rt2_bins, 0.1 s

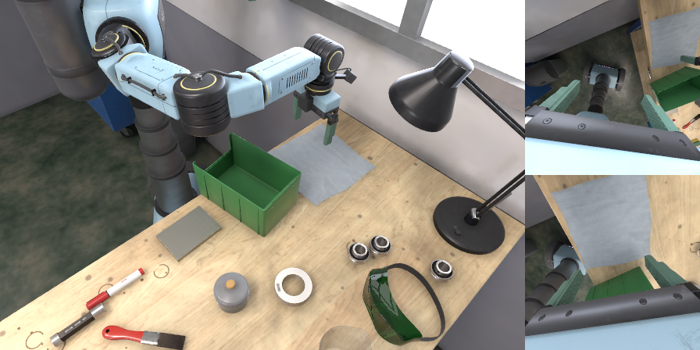R 471 -356 165, -1 0 -100, 45 -89 -1, 110. L 354 -39 398, 0 0 -100, 0 -100 0, 110. Camera 237 -1047 804, 10 65 -76, 99 -15 0

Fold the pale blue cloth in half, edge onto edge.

0 134 124 119 127 128 129 93 128 128 128 128 128 128 0
